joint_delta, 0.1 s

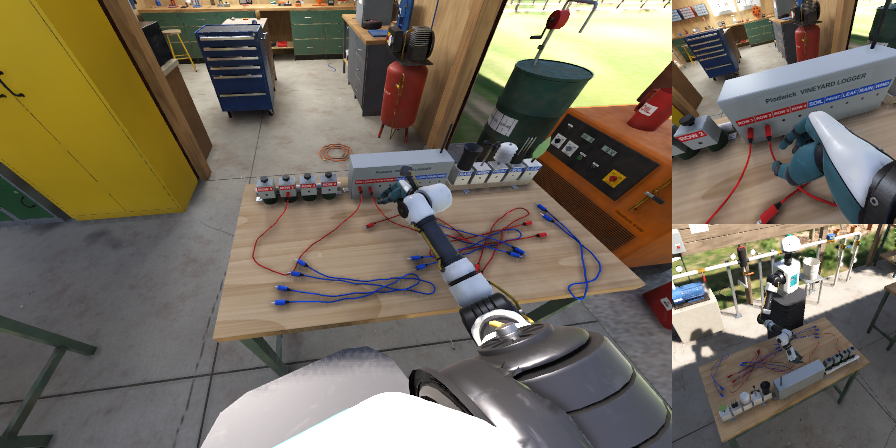R joints 11 36 93 33 -50 63, 570 -412 82, 47 52 -71, 71 -70 -4, 10, tips 14 29 125, 15 64 126, 6 43 74, -10 40 66, -22 39 60. Torso joints 395. Base. Head -22 48. Camera 70 -35 635, 61 -25 -75, -37 -93 0

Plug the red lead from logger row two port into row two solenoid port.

R523559457722491285501t499500500i500500500m500500500r500500499l500500500
